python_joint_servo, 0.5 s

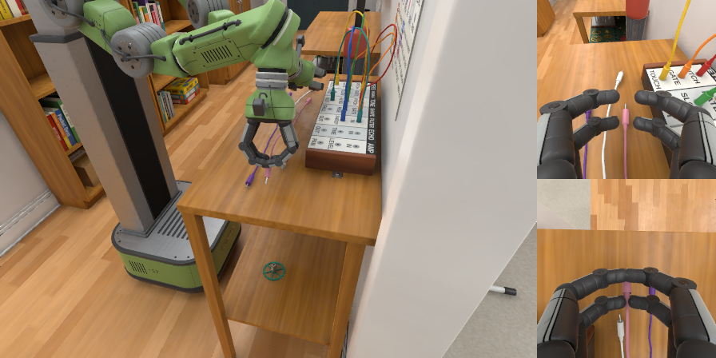R joints 5 0 43 63 113 130 -60, 530 -320 821, 1 -34 -94, -100 -5 0, 0, tips 19 -5 131, 18 4 131, -18 9 131, -18 -8 131. L joints -35 18 34 32 -1 -139 -107, 531 114 834, 14 84 -53, 99 -16 1, 16, tips 18 16 130, 18 -16 131, -18 -16 131, -18 16 131. Torso joints 682. Base. Camera 687 -801 1183, -25 75 -61, 96 28 -4
right.servo_j([0.081, 0.006, 0.758, 1.103, 1.964, 2.270, -1.051])
right.gripper.move(0.000)
right.move_thumb(0.019, -0.005, 0.131)
right.move_index(0.018, 0.004, 0.131)
right.move_middle(-0.018, 0.009, 0.131)
right.move_ring(-0.018, -0.008, 0.131)
left.servo_j([-0.617, 0.312, 0.600, 0.560, -0.012, -2.419, -1.873])
left.gripper.move(0.016)
left.move_thumb(0.018, 0.016, 0.130)
left.move_index(0.018, -0.016, 0.131)
left.move_middle(-0.018, -0.016, 0.131)
left.move_ring(-0.018, 0.016, 0.131)
torso.move(0.682)
base.move(0.000, 0.000, 0.000)

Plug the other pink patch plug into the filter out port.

right.servo_j([0.081, 0.007, 0.757, 1.103, 1.965, 2.270, -1.051])
right.move_thumb(0.019, 0.015, 0.114)
right.move_index(0.018, -0.025, 0.105)
right.move_middle(-0.018, -0.018, 0.108)
right.move_ring(-0.018, 0.019, 0.108)
left.servo_j([-0.614, 0.336, 0.557, 0.536, -0.038, -2.372, -1.873])
left.move_thumb(0.018, 0.016, 0.131)
left.move_index(0.018, -0.015, 0.130)
left.move_ring(-0.018, 0.016, 0.130)
